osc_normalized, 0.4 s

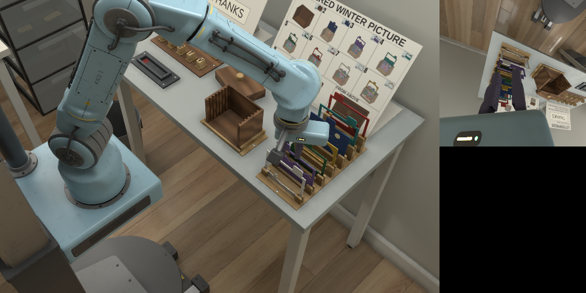R 356 -352 259, -1 0 -100, -59 80 1, 20. Camera -168 -731 1040, 42 48 -77, 74 -67 -1

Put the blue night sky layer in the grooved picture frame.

[0.502, 0.101, -0.168, -0.004, -0.007, 0.438, 0.45]
